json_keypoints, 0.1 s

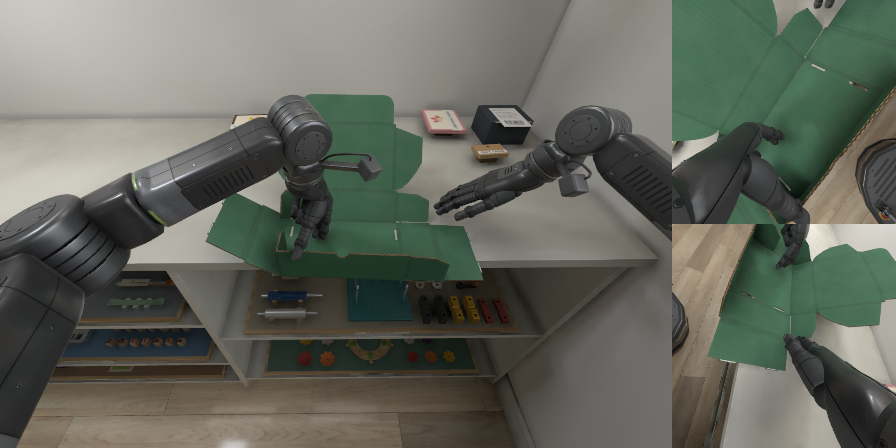R 574 -312 854, -5 -19 -98, 44 88 -19, 30, tips 55 104 75, 27 144 97, 5 153 102, -18 145 97, -39 121 88. L 518 47 864, -42 22 -88, -84 27 47, 96, tips 15 13 123, 24 -106 124, 6 -106 126, -10 -40 66, -21 -39 60. Base. Head 0 36. Camera 155 -2 1274, 71 0 -71, 0 -100 0
{"right": {"points": [580.2, -289.0, 972.0, 563.4, -333.8, 859.1, 585.4, -290.2, 849.5], "thumb": [55.1, 103.6, 74.9], "index": [27.1, 143.5, 96.7], "middle": [4.8, 153.3, 101.6], "ring": [-17.6, 144.7, 97.3], "little": [-39.4, 120.7, 88.1]}, "left": {"points": [568.6, 20.4, 969.4, 469.2, 62.6, 891.3, 566.4, 30.9, 836.5], "thumb": [14.8, 13.3, 122.6], "index": [23.5, -105.9, 124.2], "middle": [5.9, -105.6, 125.6], "ring": [-9.9, -40.2, 66.4], "little": [-21.2, -39.1, 59.6]}, "base": [0.0, 0.0, 0.000], "head": [-0.001, 0.630]}

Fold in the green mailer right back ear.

{"right": {"points": [619.7, -269.9, 952.0, 607.3, -315.2, 838.8, 627.0, -270.7, 829.7], "thumb": [55.6, 104.4, 74.1], "index": [27.0, 142.8, 96.6], "middle": [5.0, 152.9, 101.8], "ring": [-17.5, 144.7, 97.2], "little": [-39.9, 122.8, 85.2]}, "left": {"points": [570.6, 20.8, 956.9, 471.6, 62.9, 880.7, 560.9, 32.8, 826.0], "thumb": [13.5, -4.1, 126.7], "index": [23.6, -106.1, 124.2], "middle": [8.9, -112.6, 124.6], "little": [-21.6, -39.5, 59.3]}, "head": [0.001, 0.629]}
